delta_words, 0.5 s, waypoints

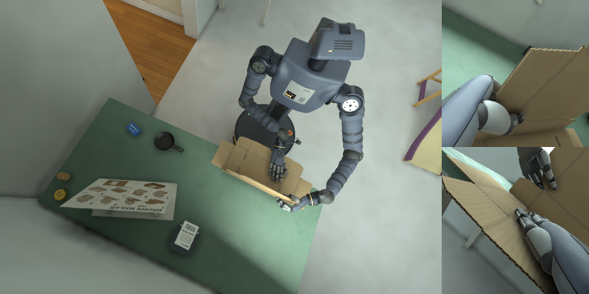R 396 1249 232, -7 90 -44, -13 -44 -89, 29, tips 55 104 74, 27 143 98, 4 153 102, -18 144 99, -40 123 85. L 355 1096 59, -83 31 46, 45 -11 89, 0, tips 16 -40 124, 21 -51 125, 3 -52 125, -12 -52 121, -28 -51 109. Base. Camera 1981, 5 96 28, 100 -5 0

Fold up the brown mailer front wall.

R left 2 up 21 tipaway 1 close 1t500500500i501500499m500500501r500502496l500500500 L right 5 down 10 away 11 tipnear 5 tipleft 3t504465481i497523489m502512494r500503499l501502499 B500500500
